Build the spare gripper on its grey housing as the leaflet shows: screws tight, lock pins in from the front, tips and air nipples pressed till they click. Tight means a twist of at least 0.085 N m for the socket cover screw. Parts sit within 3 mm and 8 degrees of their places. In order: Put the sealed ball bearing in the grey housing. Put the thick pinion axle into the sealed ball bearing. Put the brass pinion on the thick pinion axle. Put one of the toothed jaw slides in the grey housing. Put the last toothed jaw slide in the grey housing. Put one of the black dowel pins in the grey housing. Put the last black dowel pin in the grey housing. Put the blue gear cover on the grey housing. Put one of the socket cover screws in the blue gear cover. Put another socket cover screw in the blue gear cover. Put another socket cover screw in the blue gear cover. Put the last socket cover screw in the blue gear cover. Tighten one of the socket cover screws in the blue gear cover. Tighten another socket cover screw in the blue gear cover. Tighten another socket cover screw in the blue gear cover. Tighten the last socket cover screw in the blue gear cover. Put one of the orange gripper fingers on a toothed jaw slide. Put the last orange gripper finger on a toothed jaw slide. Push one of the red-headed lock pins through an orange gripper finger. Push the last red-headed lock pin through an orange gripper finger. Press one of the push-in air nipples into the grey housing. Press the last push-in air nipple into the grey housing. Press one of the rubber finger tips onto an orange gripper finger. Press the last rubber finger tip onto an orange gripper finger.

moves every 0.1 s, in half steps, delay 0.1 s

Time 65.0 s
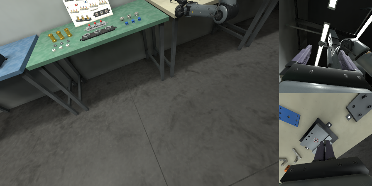C553 R698587634500600500598500480009e744491583 L571545505522402502526504403090e608586437

R470510500500430500500
R470518500500432500500
R472526500500438500500e480518510
R478534500500452502500e482524510
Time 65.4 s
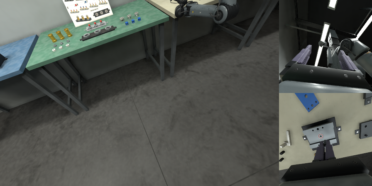C553 R691589634501600500595499532009e738490585 L571545505522402502526504403090e608586437

R484536502500468502500
R490528502502484500500
R496520500
R498512500
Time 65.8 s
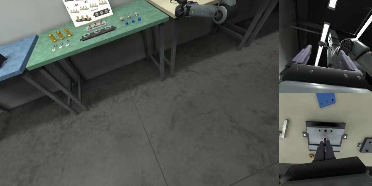C553 R687596634500600500583500556009e735494587 L571545505522402502526504403090e607586437

R500506500500500500500
hold
hold
R500504500
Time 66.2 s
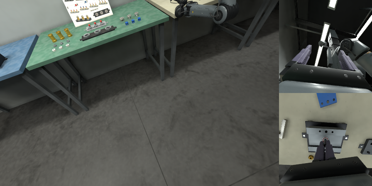C553 R687598634500600501583499556009e734495587 L571545505522402502526504403090e607586437

R500506500
R500508500500508500500
R500508500500516500500
R500508500500522500500
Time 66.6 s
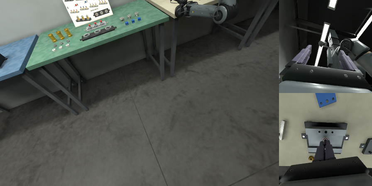C553 R687599634500600501585499552009e734496587 L571545505522402502526504403090e607586437

R500506500500524500500
R500506500500520500500
R500506500500516500500
R500506498500512500500
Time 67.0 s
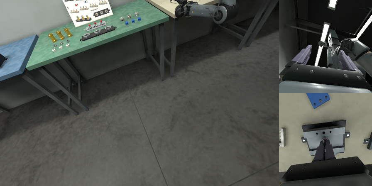C553 R687601634500600501592499538009e734498587 L571545505522402502526504403090e607586437

R498504500
R498502500
hold
hold
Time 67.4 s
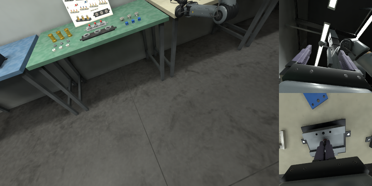C553 R687602634500600501594499535009e734499588 L571545505522402502526504403090e607586437

R500500500500500500510
hold
hold
hold
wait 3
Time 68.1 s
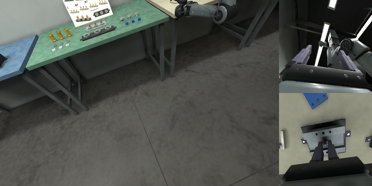C553 R687602634500600501594499535019e734499588 L571545505522402502526504403090e607586437

hold
R500486500500500500521
R500468498
R498454484500492500500
R494450464500482500500
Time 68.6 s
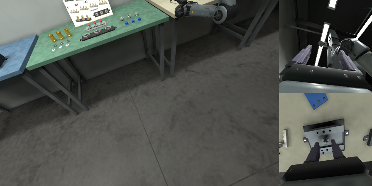C553 R687597633500600501594499535040e735497587 L571545505522402502526504403090e607586437

R488462436500468500500
R487482412498458500500e530474484
R483506404498456500500
R483528408498460500500
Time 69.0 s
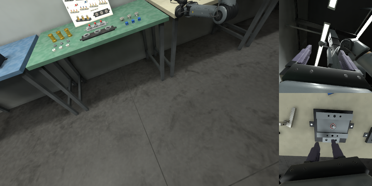C553 R684590618500600501581499558040e742491584 L571545505522402502526504403090e607586437

R486546422498466500500
R490554440500474500500
R492554458500484500500
R494550474500492500500
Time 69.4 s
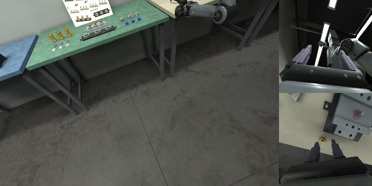C553 R681601602500600501566499575040e743494584 L571545505522402502526504403090e607587437

R498538488e502532504
R500524494e504528502
R500512498e504516500 Le500500500
R500506500e500506500
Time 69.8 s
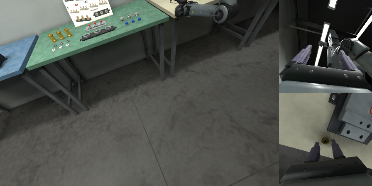C553 R681608599500600501564499577040e742500585 L571545505522402502526504403090e608586438

hold
hold
hold
hold
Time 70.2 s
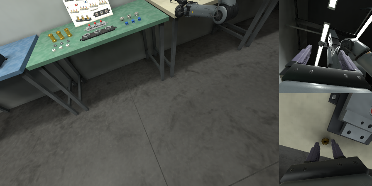C553 R681608599500600501564499577040e742501585 L571545505522402502526504403090e607586437

hold
R498512500498498500500
R498522502498496500500
R498522502
R500518500
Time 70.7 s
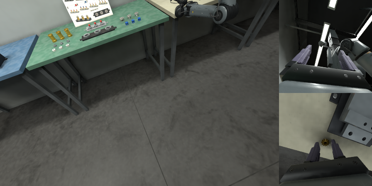C553 R681611599500600500563500578040e741502586 L571545505522402502526504403090e607586437

R500510500
R500504500
hold
hold
hold
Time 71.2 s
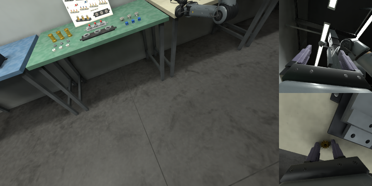C553 R681613599500600500563500578040e741504586 L571545505522402502526504403090e607586437

R500500500500500500461
hold
hold
hold
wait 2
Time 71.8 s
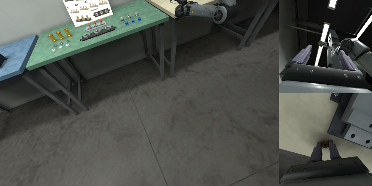C553 R681613599500600500563500578026e741504586 L571545505522402502526504403090e607586437

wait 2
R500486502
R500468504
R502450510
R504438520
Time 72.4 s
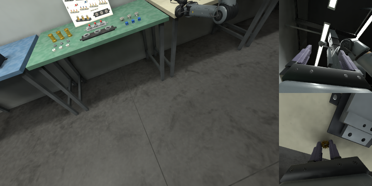C553 R681609600500600500563500578026e742502586 L571545505522402502526504403090e607586437

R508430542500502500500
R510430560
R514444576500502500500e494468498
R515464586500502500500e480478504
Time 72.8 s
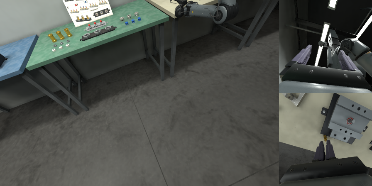C553 R682594610500600500564500577003e744495584 L571545505522402502526504403090e607586437

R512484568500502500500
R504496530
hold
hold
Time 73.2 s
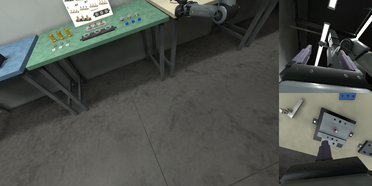C553 R684590622500600500565500576000e741492585 L571545506522402502526504403090e607586437

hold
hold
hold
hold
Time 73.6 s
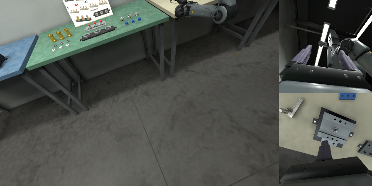C553 R684591622500600500565500576000e741492585 L571545505522402502526504403090e607586437

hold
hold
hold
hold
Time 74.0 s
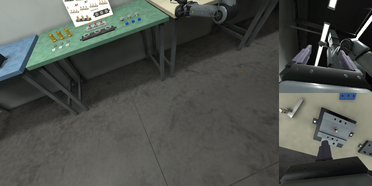C553 R684591621500600500565500576000e741492585 L571545505522402502526504403090e607586437

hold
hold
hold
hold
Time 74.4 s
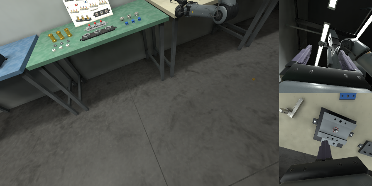C553 R684591621500600500565500576000e741492585 L571545505522402502526504403090e607586437

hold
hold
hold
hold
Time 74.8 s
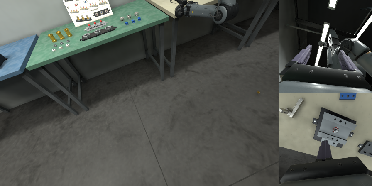C553 R684591621500600500565500576000e741492585 L571545505522402502526504403090e607586437

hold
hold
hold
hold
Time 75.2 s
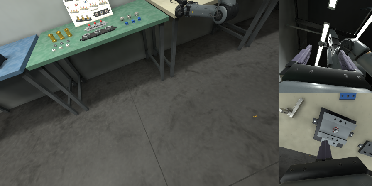C553 R684591621500600500565500576000e741492585 L571545505522402502526504403090e607586437

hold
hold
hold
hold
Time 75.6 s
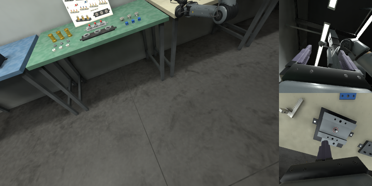C553 R684591621500600500565500576000e741492585 L571545505522402502526504403090e607586437

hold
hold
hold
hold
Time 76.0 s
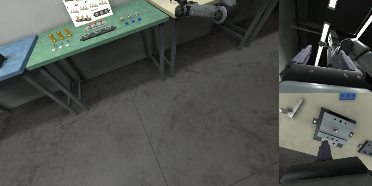C553 R684591621500600500565500576000e741492585 L571545505522402502526504403090e607586437

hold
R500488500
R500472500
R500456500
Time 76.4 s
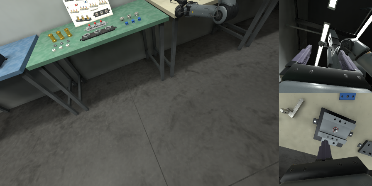C553 R684589621500600500565500576000e741492584 L571545505522402502526504403090e607586437

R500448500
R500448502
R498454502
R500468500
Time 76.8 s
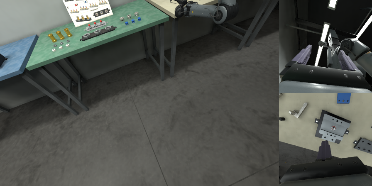C553 R684578622500600500565500576000e743487583 L571545505522402502526504403090e607586437

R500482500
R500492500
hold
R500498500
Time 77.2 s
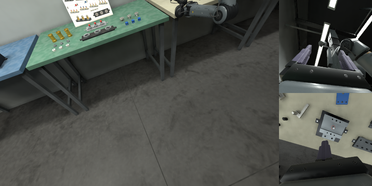C553 R684574622500600500565500576000e743485582 L571545505522402502526504403090e607586437

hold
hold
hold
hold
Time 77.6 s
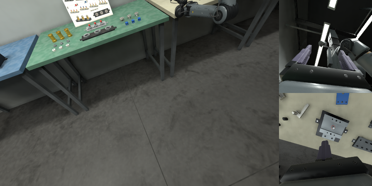C553 R684574622500600500565500576000e743485582 L571545505522402502526504403090e607586437

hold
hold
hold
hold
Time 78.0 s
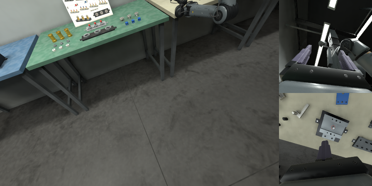C553 R684574622500600500565500576000e743485582 L571545505522402502526504403090e607586437

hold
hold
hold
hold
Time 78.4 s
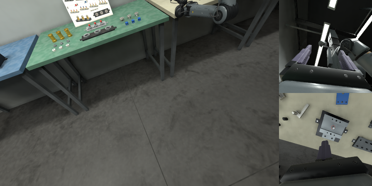C553 R684574622500600500565500576000e743485582 L571545505522402502526504403090e607586437

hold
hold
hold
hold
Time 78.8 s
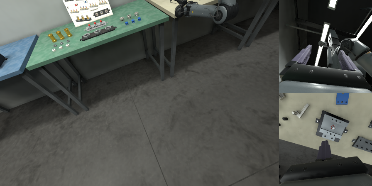C553 R684574622500600500565500576000e743485582 L571545505522402502526504403090e607586437

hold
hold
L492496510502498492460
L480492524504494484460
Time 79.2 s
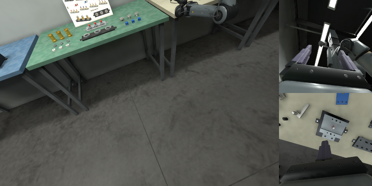C553 R684574622500600500565500576000e743485582 L571545506521402502526503404090e607586437

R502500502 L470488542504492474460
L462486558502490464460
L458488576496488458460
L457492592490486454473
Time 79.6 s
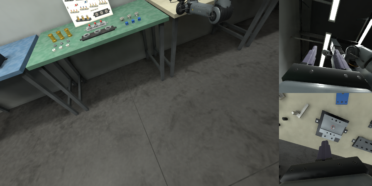C553 R684574622500600500565500576000e743485582 L563542516499400500533499406050e604589443

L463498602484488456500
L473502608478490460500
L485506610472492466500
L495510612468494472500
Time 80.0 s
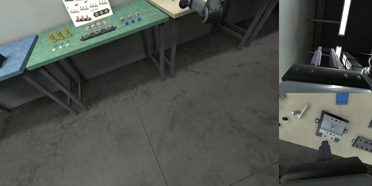C553 R684574622500600500565500576000e743485582 L556542539467406511537476410029e595591452

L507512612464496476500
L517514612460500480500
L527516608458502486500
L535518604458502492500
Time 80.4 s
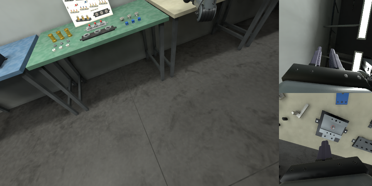C553 R684574622500600500565500576000e743485582 L558544563452419534533448421029e591592461

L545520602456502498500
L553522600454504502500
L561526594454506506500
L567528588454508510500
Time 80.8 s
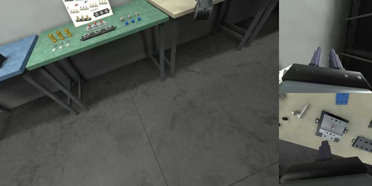C553 R684574622500600500565500576000e743485582 L569549585452435558531425442029e588591468

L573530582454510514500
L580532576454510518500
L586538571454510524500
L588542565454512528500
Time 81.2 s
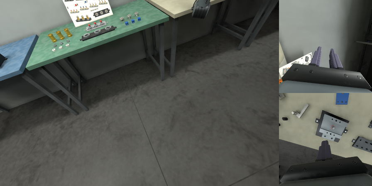C553 R684574622500600500565500576000e743485582 L585555602462454580538413468029e587591474

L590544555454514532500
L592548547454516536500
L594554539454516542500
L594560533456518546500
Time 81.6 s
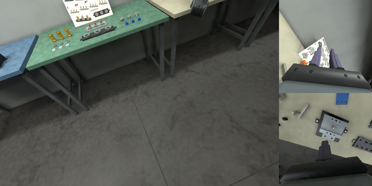C553 R684574622500600500565500576000e743485582 L604566614480477595558419493029e585590480

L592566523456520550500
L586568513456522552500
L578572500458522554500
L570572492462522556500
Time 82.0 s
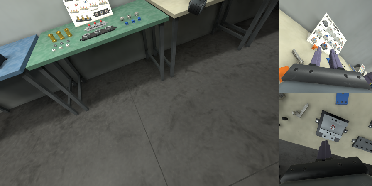C553 R684574622500600500565500576000e743485582 L624580618498506600584447505029e584588486

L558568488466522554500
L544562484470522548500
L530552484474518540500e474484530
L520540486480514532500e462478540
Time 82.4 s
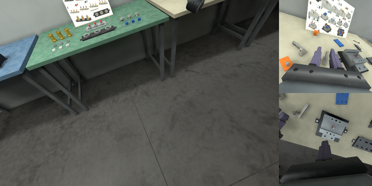C553 R684574622500600500565500576000e743485582 L636595615507532595599484499029e581586491

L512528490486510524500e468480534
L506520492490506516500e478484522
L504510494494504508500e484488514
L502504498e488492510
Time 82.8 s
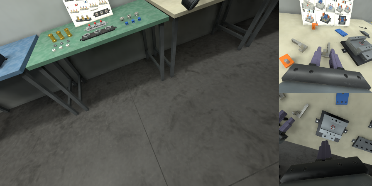C553 R684574622500600500565500576000e743485582 L638601613506542591600500493029e575582498

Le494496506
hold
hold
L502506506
